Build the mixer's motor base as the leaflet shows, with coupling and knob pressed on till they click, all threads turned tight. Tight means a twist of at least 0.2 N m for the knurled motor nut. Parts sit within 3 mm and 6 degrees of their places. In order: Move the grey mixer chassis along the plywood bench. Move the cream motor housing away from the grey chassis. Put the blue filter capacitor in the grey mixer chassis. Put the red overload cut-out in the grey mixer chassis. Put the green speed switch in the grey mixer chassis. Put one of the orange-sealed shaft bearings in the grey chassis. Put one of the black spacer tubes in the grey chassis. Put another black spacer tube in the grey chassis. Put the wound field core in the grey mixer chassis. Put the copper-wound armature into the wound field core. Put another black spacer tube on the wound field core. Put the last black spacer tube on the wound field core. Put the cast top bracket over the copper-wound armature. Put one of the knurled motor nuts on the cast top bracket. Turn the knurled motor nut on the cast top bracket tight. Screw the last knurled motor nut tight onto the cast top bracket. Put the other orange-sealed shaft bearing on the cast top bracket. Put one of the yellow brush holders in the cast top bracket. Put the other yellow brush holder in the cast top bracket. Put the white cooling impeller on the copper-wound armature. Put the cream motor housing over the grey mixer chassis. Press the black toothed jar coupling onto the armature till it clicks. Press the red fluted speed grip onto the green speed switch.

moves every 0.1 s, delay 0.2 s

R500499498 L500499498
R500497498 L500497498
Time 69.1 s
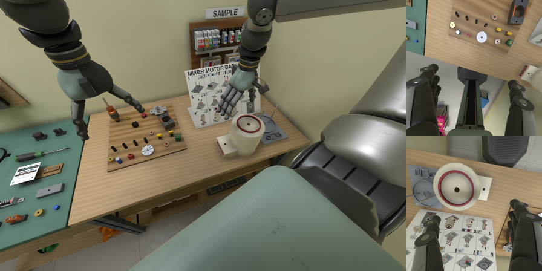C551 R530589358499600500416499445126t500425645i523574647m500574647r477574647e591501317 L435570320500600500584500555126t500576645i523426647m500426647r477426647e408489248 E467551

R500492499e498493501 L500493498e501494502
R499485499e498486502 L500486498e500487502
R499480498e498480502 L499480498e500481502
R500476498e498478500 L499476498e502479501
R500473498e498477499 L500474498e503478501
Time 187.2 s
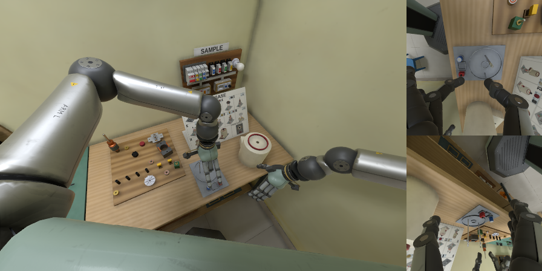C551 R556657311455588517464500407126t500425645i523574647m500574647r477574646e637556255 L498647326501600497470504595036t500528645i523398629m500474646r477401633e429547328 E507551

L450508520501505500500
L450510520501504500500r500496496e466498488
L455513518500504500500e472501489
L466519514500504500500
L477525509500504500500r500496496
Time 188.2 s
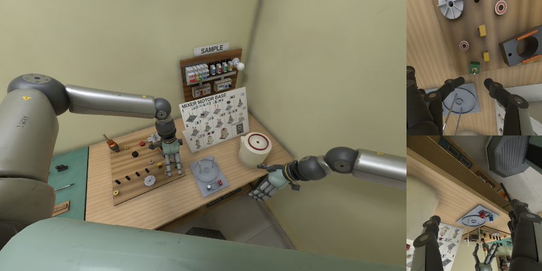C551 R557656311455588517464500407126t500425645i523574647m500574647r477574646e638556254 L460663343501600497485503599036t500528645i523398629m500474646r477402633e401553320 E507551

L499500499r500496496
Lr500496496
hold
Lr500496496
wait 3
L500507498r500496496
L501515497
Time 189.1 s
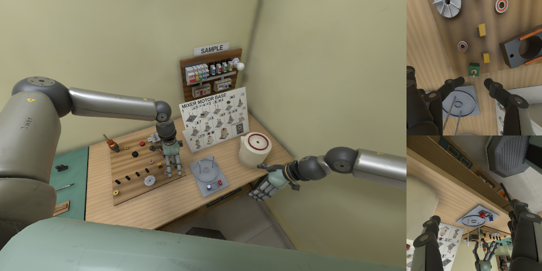C551 R557656311455588517464500407126t500425645i523574647m500574647r477574646e638556254 L460665343501600497485503599036t500528645i523398629m500474646r477402633e401555320 E507551

L501520497500501501500
L500521497
L499521498r500496496
L499519498
L499513499
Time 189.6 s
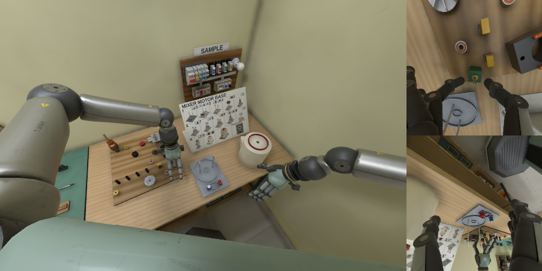C551 R557657311455588517464500407126t500425645i523574647m500574647r477574646e638556254 L460675342500600497486503599036t500528645i523398629m500474646r477402633e403559321 E507551

L499508499
L500503500r500496496
hold
hold
Lt500498500m500502500r500495495
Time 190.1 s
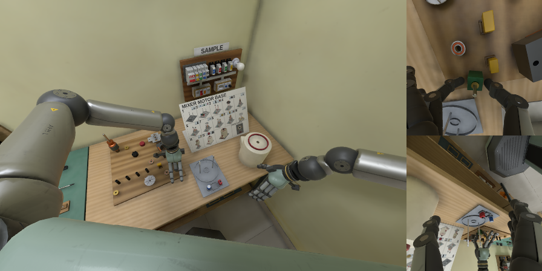C551 R557656311455588517464500407126t500425645i523574647m500574647r477574646e638556254 L460680342500600497486503599036t500528645i523398629m500474646r477403634e405564322 E507551

Lt500495500m500505500
Lt500495500
Lt500495500m500505500
Lt500495500m500505500
Lt500495500m500505500
Lt500497499m500505498
Lt500491497i500503503m500514495r500498498
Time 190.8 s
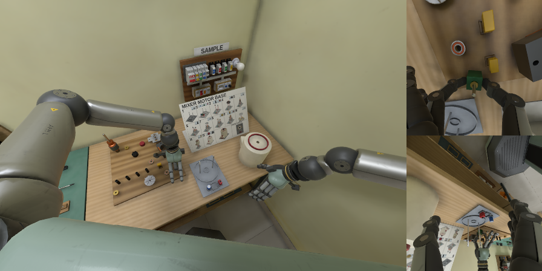C551 R557656311455588517464500407126t500425645i523574647m500574647r477574646e638556254 L460680342500600497486503599025t500522645i523398629m500479647r477402633e405564322 E507551

Lt500486494i500506505m500522490r500501501
Lt500484494i500506505m500523490r500504503
L499499499t500484494i500506505m500524490r500505504
L499494499i500506505r500505504e501494501
L499488499i500507505r500505503
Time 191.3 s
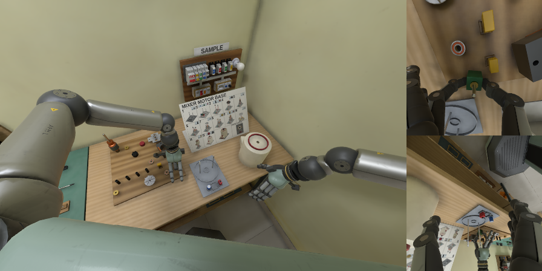C551 R557656311455588517464500407126t500425645i523574647m500574647r477574646e638556254 L460680342500600497486503599022t500521645i523403634m500481646r477406636e405564321 E507551

L500484499i500507504r500503502
L499484499i500507504r500503502
L500488499i500507504r500504502
L500493499i500507504r500503502
L500496499i500507503r500503501
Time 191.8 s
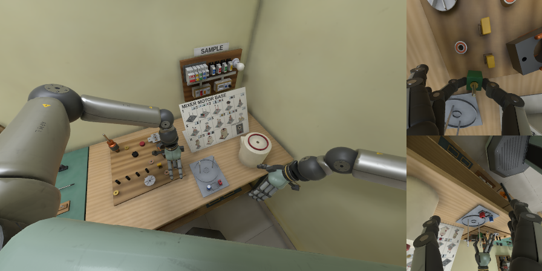C551 R557657311455588517464500407126t500425645i523574647m500574647r477574646e638556254 L460674342500600497486503599022t500521645i523413640m500481646r477411640e404560321 E507551

Li500505502r500503501
Li500504502
Lr500504502
L499498499r500505502
L499492499
L499482499
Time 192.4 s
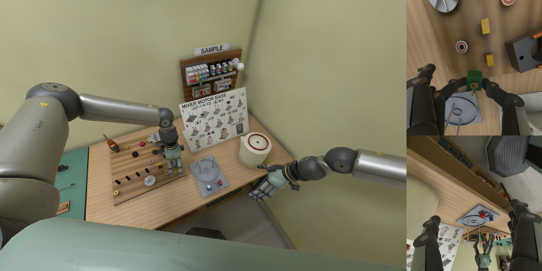C551 R557657311455588517464500407126t500425645i523574647m500574647r477574646e638556254 L460673342500600497486503599022t500521645i523422645m500481646r477418643e403559321 E507551

L499468499500499500500
L500456498
L505450496500497500500e498471498
L512452492500495500500
L525462486500495500500
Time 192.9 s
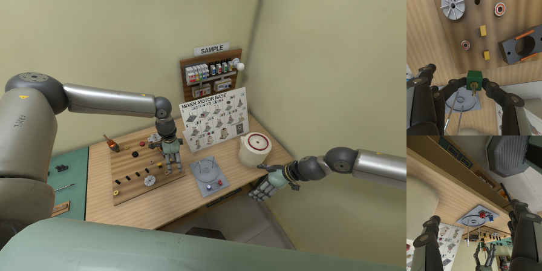C551 R557657311455588517464500407126t500425645i523574647m500574647r477574646e638556254 L461657342500600497485503599022t500521645i523423645m500481646r477422645e400552320 E507551

L536474479500494500500e526483509
L542488476500495501500e538484513
L544497475500495501500e542492513
L545502474499495500500
L545503474499496499500
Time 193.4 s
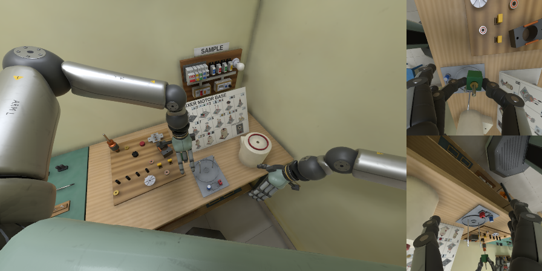C551 R557657311455588517464500407126t500425645i523574647m500574647r477574646e638556255 L478643333500600498475502597022t500521645i523423645m500481646r477422645e410540323 E507551

L544504474500496499500
L542507475500495500500
L540516477500495500500
L534527480500495500500
L523538486500495499500e530526500
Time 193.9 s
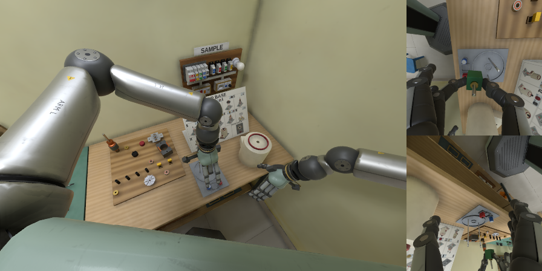C551 R557656311455588517464500407126t500425645i523574647m500574647r477574646e638556254 L502645319500600497466503594022t500521645i523423645m500481646r477422645e433543328 E507551

L511543493500495499500
L503541497
L499536498e503531498
L498528499e501524498
L498522499501500500500e501517498
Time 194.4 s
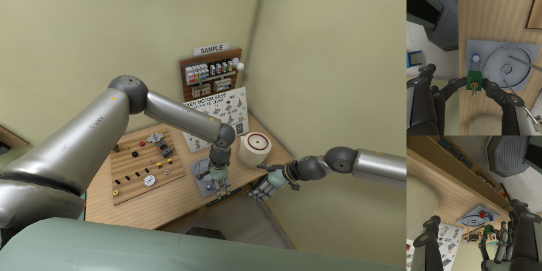C551 R556656311455588517464500407126t500425645i523574647m500574647r477574646e637556255 L511667314500600497459503591022t500521645i523423645m500481646r477422645e447558328 E507551

L499513500
L499508499
hold
L499500499
hold
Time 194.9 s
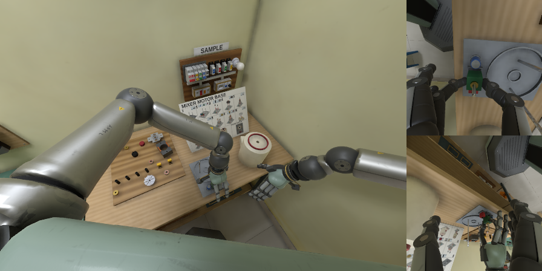C551 R556656311455588517464500407126t500425645i523574647m500574647r477574646e637556254 L511676314500600497459502591022t500521645i523423645m500481646r477422645e448566327 E507551

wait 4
L499500499
L499503499
L499504499499500499500
L499504499
L499505499
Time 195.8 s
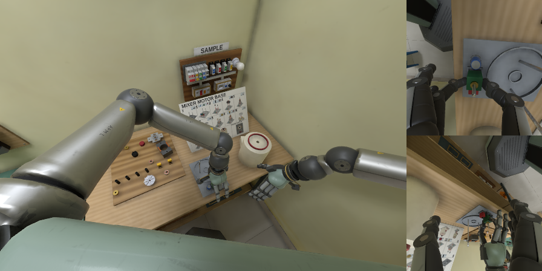C551 R556656311455588517464500407126t500425645i523574647m500574647r477574646e637556254 L511677314500600497459503591022t500521645i523423645m500481646r477422645e448567327 E507551

L499505499
L499504499
L499498499
hold
hold
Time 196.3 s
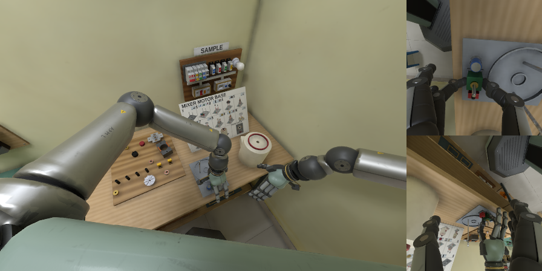C551 R557656311455588517464500407126t500425645i523574647m500574647r477574646e637556254 L511679314501600496459504591022t500521645i523423645m500481646r477422645e448569327 E507551

hold
hold
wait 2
L499501499
L499502499
L499502499
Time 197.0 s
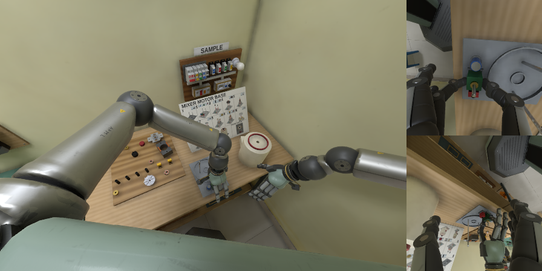C551 R557656311455588517464500407126t500425645i523574647m500574647r477574646e637556254 L511678314501600496459504591022t500521645i523423645m500481646r477422645e448568327 E507551

L499502499
L499503499501500500500
L499502499
hold
hold
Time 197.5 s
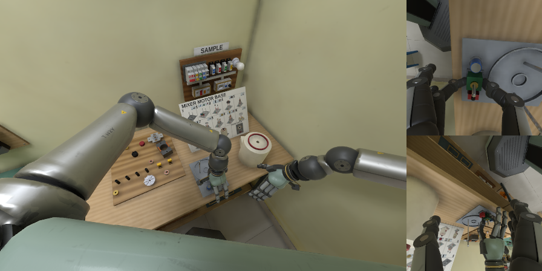C551 R557656311455588517464500407126t500425645i523574647m500574647r477574646e637556254 L511680314501600497459503591022t500521645i523423645m500481646r477422645e448569327 E507551

Lt500490497m500514495
Lt500498500m500503500
Lt500501500m500499500
hold
Lt500501500
Lt500501500m500499500
L499500499t500504500m500496500
Lt500507500i500489494m500493500r500489494
Lt500506500i500484491m500495500r500483491
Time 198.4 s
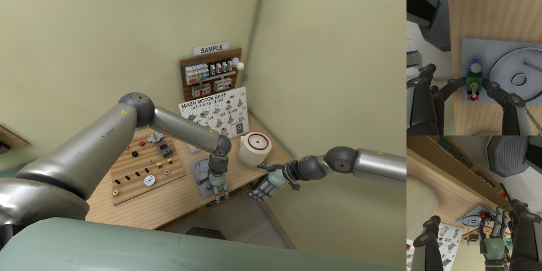C551 R556656311455588517464500407126t500425645i523574647m500574647r477574646e637556254 L511680314501600497459503591027t500523645i523423645m500478646r477422645e448569327 E507551

Lt500503500i500484490r500485491
Li500486490r500487491
Li500490492r500491493
L499496499i500493494
L499489499i500496497r500497497
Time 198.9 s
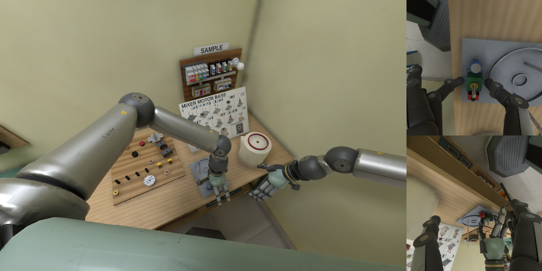C551 R556656311455588517464500407126t500425645i523574647m500574647r477574646e637556254 L511680314501600497459503591038t500529645i523403634m500473646r477402633e448569326 E507551

L498478499501499500500t500499500
L496463500504498498500t500495499i500500501m500506499
L490455501507495494500t500499500i500500499m500501500
L478457504509493491500t500497499i500501500m500504499
L466465507510492490500t500501500i500498498m500499500r500496496e447476500
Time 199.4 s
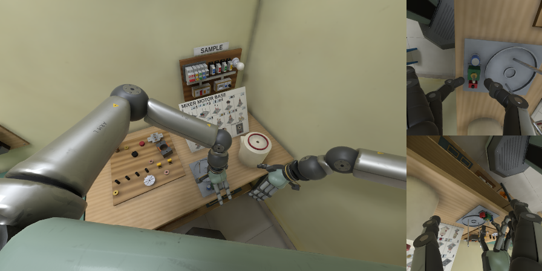C551 R556656311455588517464500407126t500425645i523574647m500574647r477574646e637556254 L510668314503600501457500590034t500527645i523397629m500475646r477401632e445564328 E507551

L456479509510492490500i500498498
L449491511509492491500m500498501
L447499511508493491500
L447501512508493491500
L446501511508494491500i500497498e419507455
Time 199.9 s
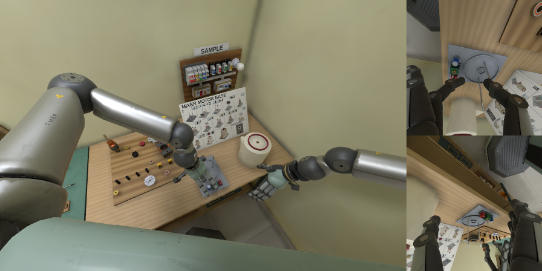C551 R557657311455588517464500407126t500425645i523574647m500574647r477574646e637556255 L490656320519596520443494582035t500527645i523401633m500475646r477401632e415555326 E507551

L447501511507494491500
L448502511507494490500i500496496
L449507511507494489500
L454515510508493489500i500498498
L461523509508493489500
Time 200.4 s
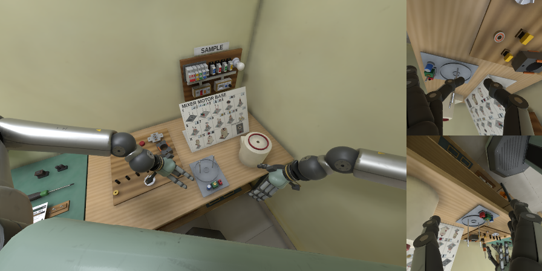C551 R557656311455588517464500407126t500425645i523574647m500574647r477574646e638556254 L462657327532588536433495574035t500527645i523399630m500474647r477401632e373559299 E507551

L473529507508494489500
L484530504507496491500
L492527501505497493500
L498521499503498495500
L501514499
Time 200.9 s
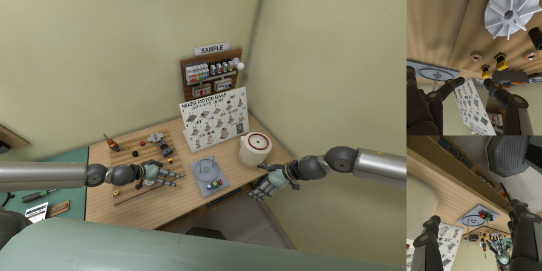C551 R557656312455588517464500407126t500425645i523574647m500574647r477574646e638556255 L447670332542575550424499566035t500527645i523397629m500474647r477401632e359566276 E507551

L501508499501500499500e502508501
hold
hold
hold
hold
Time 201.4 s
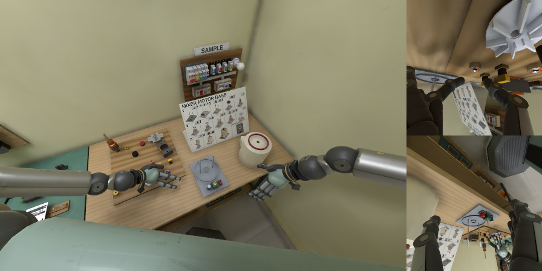C551 R557656312455588517464500407126t500425645i523574647m500574647r477574646e638556255 L446676332544573552424500565035t500527645i523397629m500474647r477401632e360571276 E507551

hold
hold
L501499499
hold
L501500499
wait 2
L500499499
hold
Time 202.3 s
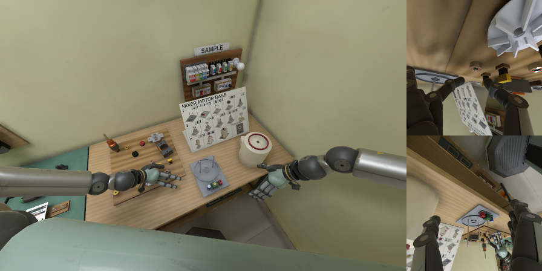C551 R557656312455588517464500407126t500425645i523574647m500574647r477574646e638556255 L447676332544573552424500565035t500527645i523397629m500474647r477401632e360571277 E507551

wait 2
L500501499
L499504499
L499505498
L499505498
L500505499
L500505499500499500500
L500505499
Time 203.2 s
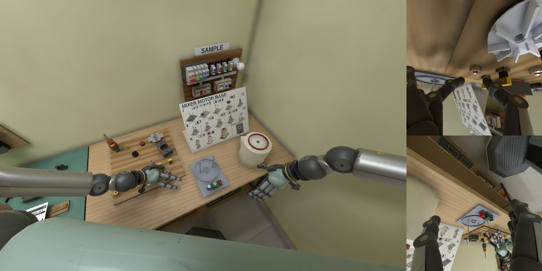C551 R557656312455588517464500407126t500425645i523574647m500574647r477574646e638556255 L447678331544573552424500565035t500527645i523397629m500474647r477401632e361572277 E507551

L499505499
L499504498
L499504498
L500503499
L500502499
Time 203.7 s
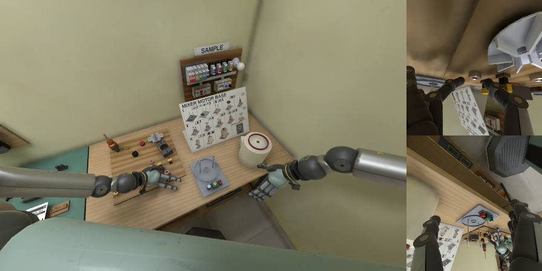C551 R557656312455588517464500407126t500425645i523574647m500574647r477574646e638556255 L446681331544573553423500564035t500527645i523397629m500474647r477401632e362574278 E507551

L500502499
hold
L500501500
L500501500
L500501499
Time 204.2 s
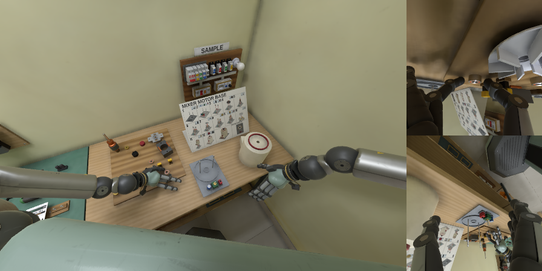C551 R557656312455588517464500407126t500425645i523574647m500574647r477574646e638556255 L446682331544573553423500564035t500527645i523397629m500474647r477401632e362575279 E507551

L500502499
L500503499
L500499499
Lm500501500
hold
hold
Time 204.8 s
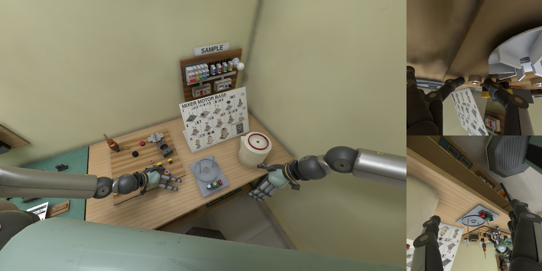C551 R557656312455588517464500407126t500425645i523574647m500574647r477574646e638556255 L446683331544573553423500564035t500527645i523397629m500474647r477401632e362575279 E507551

hold
Lm500499500
Lt500498500m500502500r500497497
Lt500496500m500505500
Lt500496500
Lt500496500m500505500
Lt500496500m500505500
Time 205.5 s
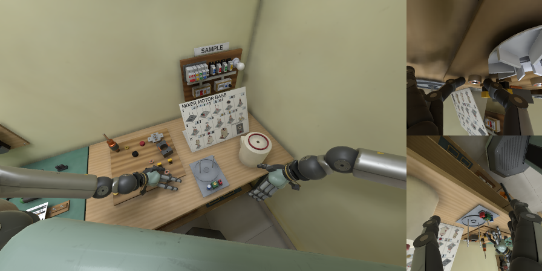C551 R557656312455588517464500407126t500425645i523574647m500574647r477574646e638556255 L446683331544573553423500564032t500526645i523397629m500477647r477401633e362575279 E507551

Lt500496500m500505500r500496496
Lt500501500m500502500
Lt500498499i500502502m500505498r500497497
L500498499i500505504r500499499
L500493499t500496499i500506505m500505498r500501500
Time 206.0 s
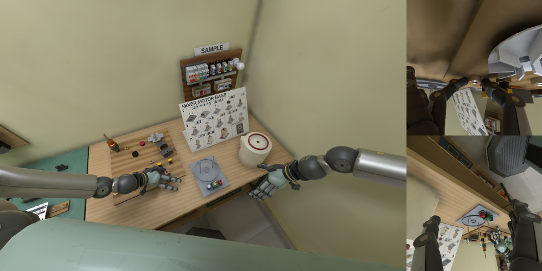C551 R557656312455588517464500407126t500425645i523574647m500574647r477574646e638556255 L446682331544573553423500564024t500523645i523397629m500481647r477402633e362575279 E507551

L500487499i500506505
L500485499500500499500i500505504r500499499
L500485499i500506504r500498498
L500489499
L500493500
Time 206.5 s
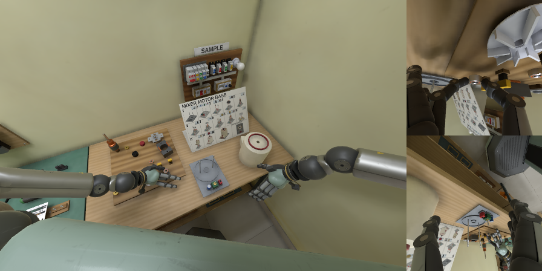C551 R557656312455588517464500407126t500425645i523574647m500574647r477574646e638556255 L446678331544573553423501564022t500522645i523405635m500482646r477407637e361573277 E507551

hold
L500498499
hold
hold
L500492499
L500483499
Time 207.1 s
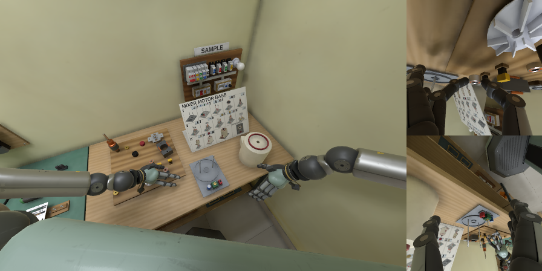C551 R557656312455588517464500407126t500425645i523574647m500574647r477574646e638556255 L446675331545572553423501564022t500522645i523409638m500482646r477409638e360571275 E507551

L501471500499504501500
L503462500498509502500
L507461500497513503500
L513465501497515503500
L520471502497517502500
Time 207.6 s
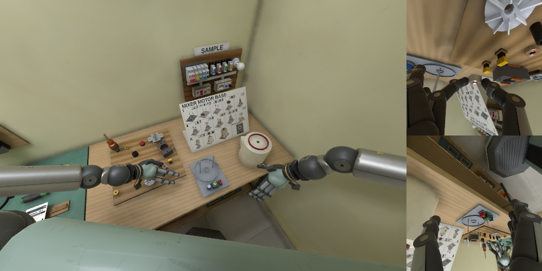C551 R557656312455588517464500407126t500425645i523574647m500574647r477574646e638556255 L447664331547574549427501569022t500522645i523409638m500482646r477409638e357565270 E507551

L525478503497517502500
L533484504497517501500e515496536
L539488504497517500500
L542492504498517499500
L545495504498517498500
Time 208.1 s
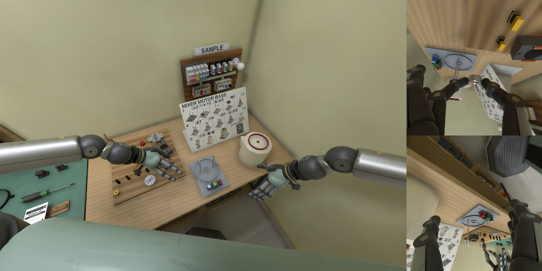C551 R557656312455588517464500407126t500425645i523574647m500574647r477574646e638556255 L459650332556578529452502587022t500522645i523409638m500482646r477409638e359561278 E507551

L546495504499517497500
L545495504499517497500
L543496503499516496500
L541496504500515495500e532503531
L533500503500513495500e527502524
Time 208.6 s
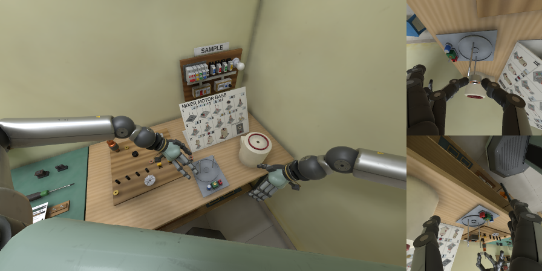C551 R557656311455588517464500407126t500425645i523574647m500574647r477574646e638556255 L483647334564576506482507598022t500522645i523409638m500482646r477409638e374562300 E507551

L524504502501511496500
L513509500500509497500
L505511499500506497500
L501509500501503498500
L500506499
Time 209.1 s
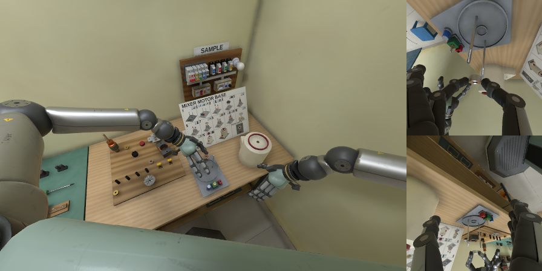C551 R557656311455588517464500407126t500425645i523574647m500574647r477574646e638556254 L499648335570571490506507600022t500522645i523409638m500482646r477409638e387564311 E507551

L499503499500501499500
L499501499
hold
hold
hold
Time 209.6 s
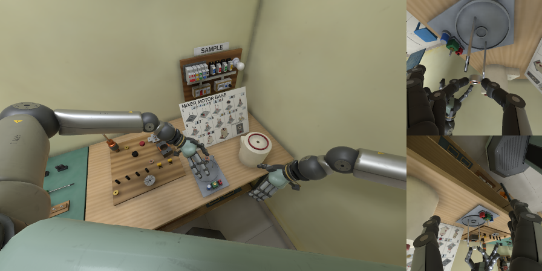C551 R557656311455588517464500407126t500425645i523574647m500574647r477574646e638556254 L500652336571569488510507599022t500522645i523409638m500482646r477409638e388566312 E507551

hold
L498499499
hold
L499499499
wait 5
L499505499500501501500
L499513500500502501500
L499524500501503500500
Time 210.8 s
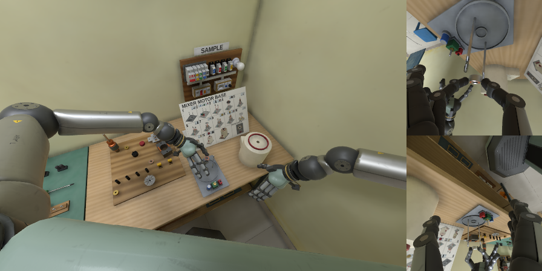C551 R557656311455588517464500407126t500425645i523574647m500574647r477574646e638556254 L500652336571569488510507599022t500522645i523409638m500482646r477409638e388566312 E507551

L500532500501505500500
L500535500501505501500
L499533500501505501500
L499529499501504500500
L499525499501503500500e515511505
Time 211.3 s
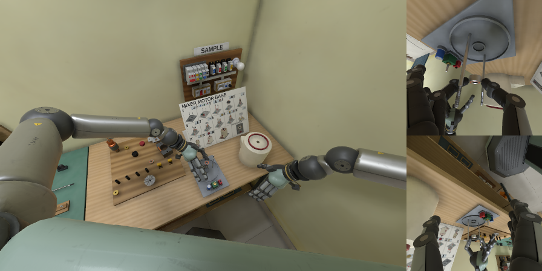C551 R557656311455588517464500407126t500425645i523574647m500574647r477574646e638556254 L500665336569570484517506598022t500522645i523409638m500482646r477409638e394573314 E507551

L499518499500503500500
L499513500
L500509500
L499505499501500501500
L499502499
